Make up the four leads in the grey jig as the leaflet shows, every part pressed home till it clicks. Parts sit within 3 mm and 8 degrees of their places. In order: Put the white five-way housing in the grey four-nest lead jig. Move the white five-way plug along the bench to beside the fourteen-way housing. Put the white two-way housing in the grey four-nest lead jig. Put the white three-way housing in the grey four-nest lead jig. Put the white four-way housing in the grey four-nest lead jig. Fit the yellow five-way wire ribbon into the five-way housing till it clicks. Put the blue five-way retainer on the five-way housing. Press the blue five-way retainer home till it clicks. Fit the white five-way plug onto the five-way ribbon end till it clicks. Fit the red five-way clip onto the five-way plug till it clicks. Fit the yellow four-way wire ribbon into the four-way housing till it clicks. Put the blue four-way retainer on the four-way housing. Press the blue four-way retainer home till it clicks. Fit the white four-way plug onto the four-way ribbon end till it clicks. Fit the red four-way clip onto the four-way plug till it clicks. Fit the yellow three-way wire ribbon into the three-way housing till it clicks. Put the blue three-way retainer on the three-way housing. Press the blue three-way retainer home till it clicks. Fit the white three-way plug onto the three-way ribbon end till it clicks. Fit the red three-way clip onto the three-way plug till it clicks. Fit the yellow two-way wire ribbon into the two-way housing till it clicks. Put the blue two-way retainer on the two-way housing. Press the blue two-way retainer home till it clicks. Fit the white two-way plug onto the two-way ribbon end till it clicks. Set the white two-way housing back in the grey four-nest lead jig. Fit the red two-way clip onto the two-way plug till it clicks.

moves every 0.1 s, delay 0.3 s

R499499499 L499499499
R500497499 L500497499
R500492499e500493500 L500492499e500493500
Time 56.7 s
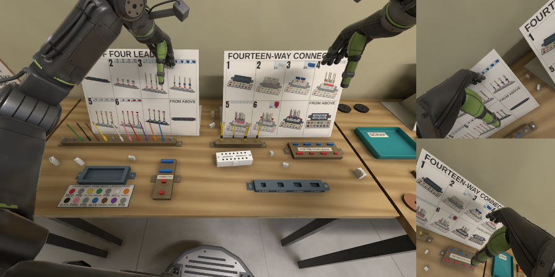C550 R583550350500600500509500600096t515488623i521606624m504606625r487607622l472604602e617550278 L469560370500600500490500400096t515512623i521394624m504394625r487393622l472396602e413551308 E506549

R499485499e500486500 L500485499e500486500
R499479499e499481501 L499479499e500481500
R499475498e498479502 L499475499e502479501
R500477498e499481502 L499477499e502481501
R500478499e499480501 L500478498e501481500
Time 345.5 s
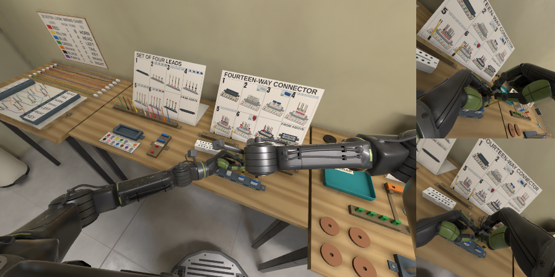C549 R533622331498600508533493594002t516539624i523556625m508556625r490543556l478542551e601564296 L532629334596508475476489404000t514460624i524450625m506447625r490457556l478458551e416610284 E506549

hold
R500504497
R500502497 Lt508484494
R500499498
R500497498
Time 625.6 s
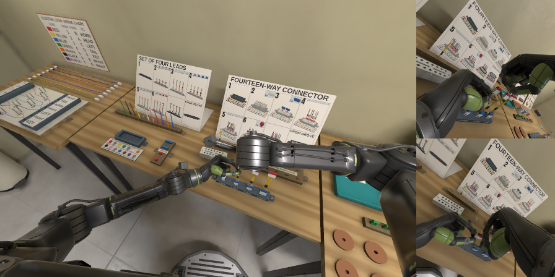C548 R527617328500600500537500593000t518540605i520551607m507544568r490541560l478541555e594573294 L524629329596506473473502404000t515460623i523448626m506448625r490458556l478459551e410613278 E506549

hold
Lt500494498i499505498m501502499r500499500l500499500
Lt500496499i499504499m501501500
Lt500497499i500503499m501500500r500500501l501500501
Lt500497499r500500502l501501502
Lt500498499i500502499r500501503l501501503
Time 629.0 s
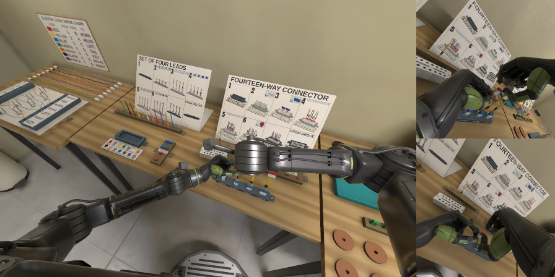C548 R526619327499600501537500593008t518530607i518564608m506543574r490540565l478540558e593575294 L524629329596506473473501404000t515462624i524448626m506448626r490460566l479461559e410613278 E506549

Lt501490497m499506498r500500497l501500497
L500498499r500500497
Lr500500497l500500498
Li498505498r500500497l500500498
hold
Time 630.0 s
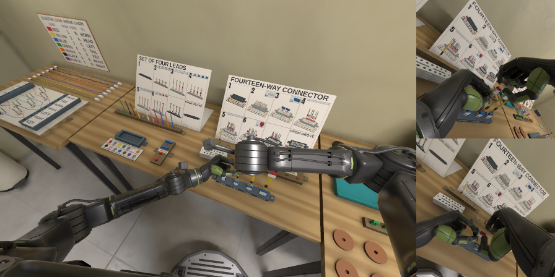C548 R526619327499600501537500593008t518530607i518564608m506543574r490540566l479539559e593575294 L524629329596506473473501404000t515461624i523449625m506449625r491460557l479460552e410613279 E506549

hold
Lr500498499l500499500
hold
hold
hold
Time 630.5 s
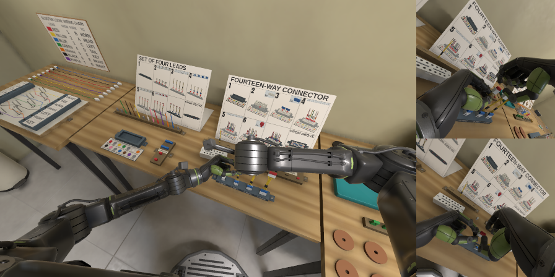C548 R526619327499600501537500593008t518530607i518564608m506543574r490540566l479539559e593575294 L524629329596506473473501404000t515461624i523449625m506449625r490458556l478459551e410613279 E506549

hold
hold
hold
hold
hold
Lt500490497i499504499
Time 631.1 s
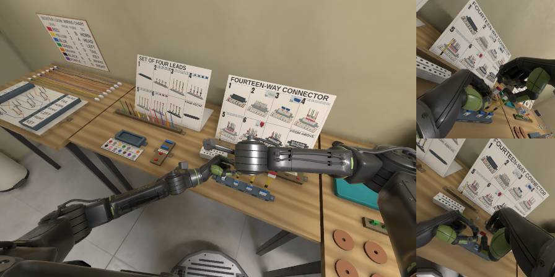C548 R526619327499600501537500593008t518530607i518564608m506543574r490540566l479539559e593575294 L524629329596506473473501404000t515461624i523449625m506449625r490457556l478458551e410613279 E506549

hold
hold
hold
R499503499
R499507499
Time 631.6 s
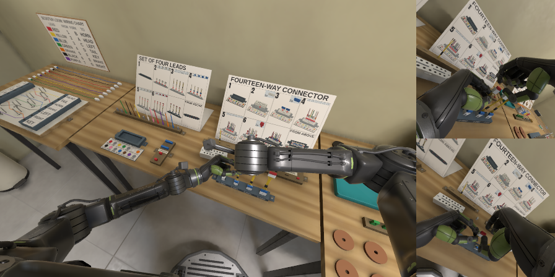C548 R526619327499600501537500593008t518530607i518564608m506543574r490540566l479539559e593575294 L524629329596506473473501404000t515461624i523448626m506449625r490457556l478458551e410613279 E506549

R499508499499499500500
R500508499
R500506499
R500504499
hold
hold
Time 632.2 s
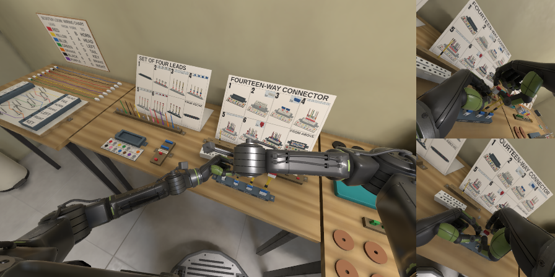C548 R526623327500600500537501593008t518530607i518564608m506543574r490540566l479539559e593577293 L524629329596506473473501404000t515461624i523448626m506449625r490457556l478458551e410613279 E506549

hold
Rt500505500i501496500
hold
Ri500495500
Ri500495500
Rt500501500i500495500
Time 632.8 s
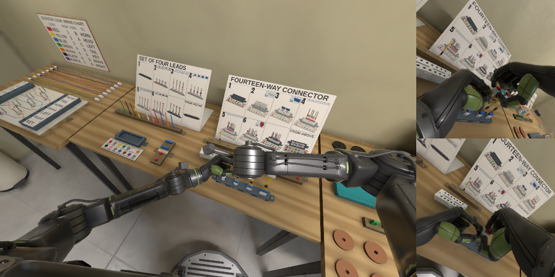C548 R526624327499600500537500593005t518533607i518562608m506543574r490540566l479539559e593577293 L524629329596506473473501404000t515461624i523448626m506449625r490457556l478458551e410613279 E506549

Rt500501500i501495500
Rt500502500i500499500
Rt500500499i500498499
Rt500500498i500498498m500500498r500500498l500500498
Rt500501498i501496498m500500497r500500497
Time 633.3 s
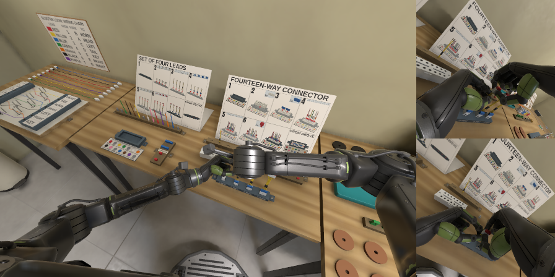C548 R526624327499600500537500593000t518535607i518556608m506543574r490540566l479539559e593577293 L524629329596506473473501404000t515461624i523448626m506449625r490457556l478458551e410613279 E506549

Rm500500497l500500497
Ri500498499m500500497r500500497
Rm500500497r500501498
Rr500501498
Rl501501499
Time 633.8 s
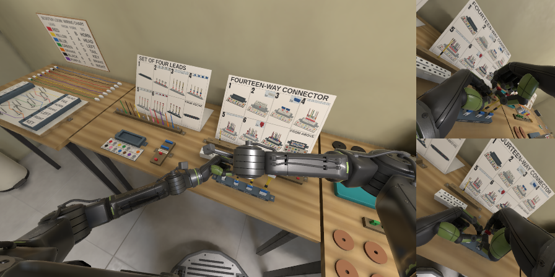C548 R526624327499600500537500593000t517535606i519555608m507544571r490540563l478540557e593577293 L524629328596506473473501404000t515461624i523449626m506449625r490457556l478458551e410613279 E506549

Lt500492497i500503498m499504498
Lt500494498i500502499m500503499
Lt499495498r500500501
Lt499496499i500501500m500502499r500501502l501501502
Lt499497499r500501503
Lt500497499r500501503l501501503
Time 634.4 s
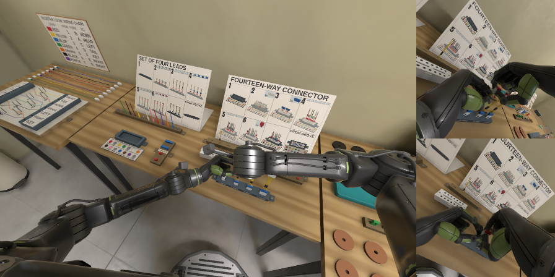C548 R526624327499600500537500593000t517535606i519555608m507544568r490541561l479540555e593577293 L524629329596506473473501404000t515461624i524448625m506448626r490457556l478458551e410613279 E506549

Lm500502499r500501503
Lt500497499l500501502
Lm500501499r500500502
Lt500499500i500501500m500501500r500500501
Lt500499500i500499500m499500500r500500499l500499499
Lt500502500i500498500m500498500
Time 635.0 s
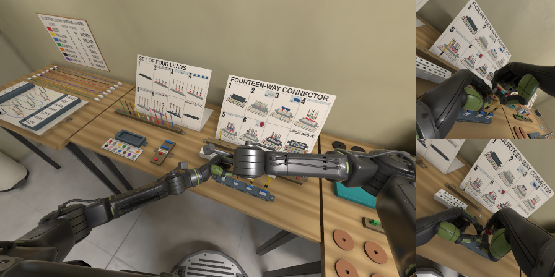C548 R526624327499600500537500593000t517535606i519555608m507544568r490541561l479540555e593577293 L524629329596506473473501404000t515462624i524448626m507448626r490459561l479460555e410613279 E506549

Lt500504500i501494501m500496500
Lt500508500i500490501m500490500r500500501l501500501
Lt500505500i500493500m500492500r500500502l500500502
Lt500501500r500500503
Lr500500503l500500502
hold
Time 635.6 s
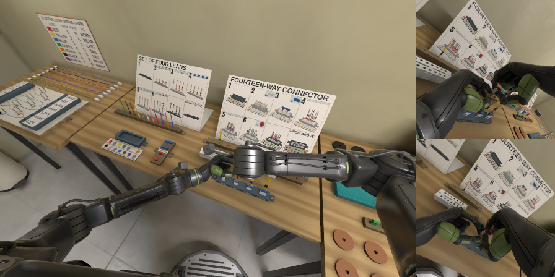C548 R526624327499600500537500593000t517535606i519555608m507544568r490541561l479540555e593577293 L524629329596506473473501404009t515467624i525442627m506443626r490459560l478459555e410613279 E506549

Lr500500502l500500502
hold
Lr500501502l500501501
Ll501501501
Rt501501500 Ll501501501
hold
Rm500500501r500500501l500499501
hold
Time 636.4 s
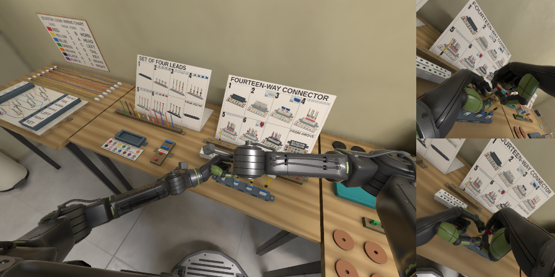C548 R526624327499600500537500593000t517535606i519555608m507544568r490541561l479540555e593577293 L524629329596506473473501404014t515468624i524439626m506438626r490460566l479460559e410613279 E506549

Rt500501500
Rm500500501l500500501
Rr500500501
Rt500501500i500499500
Rt500500499i500499500m500500499r500500499l500500499
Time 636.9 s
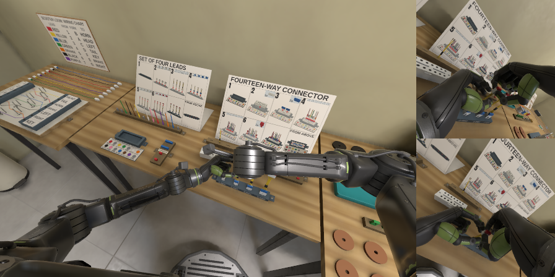C548 R526624327499600500537500593000t518535606i519555608m507543569r490541562l479540556e593577293 L524629329596506473473501404014t515468624i524439626m506438626r490460566l479461559e410613279 E506549

Rt500498500i500502500r500500499l500500499
Rt500495500i499504499
Rt500495501i499505499
Rt500499500i499505500m500500502r500500501l501500501
Rr500500502l500500502
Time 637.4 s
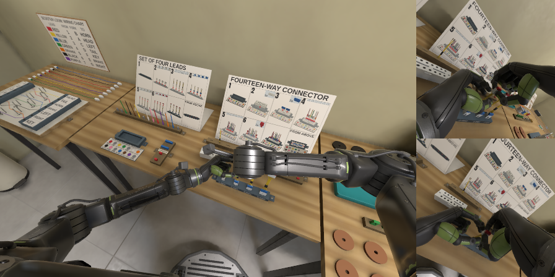C548 R526624327499600500537500593001t518533606i519556608m507543569r490541562l478540556e593577293 L524629329596506473473501404014t515468624i524439626m506438626r490460566l479461559e410613279 E506549

Ri500502501m500499503l501499502
Ri500501500m500500502r500500502l500500502
Rm499500502r500500502
Rm499501502l500500502
Rr500499501
Rr500499501
R500496499 L496499500
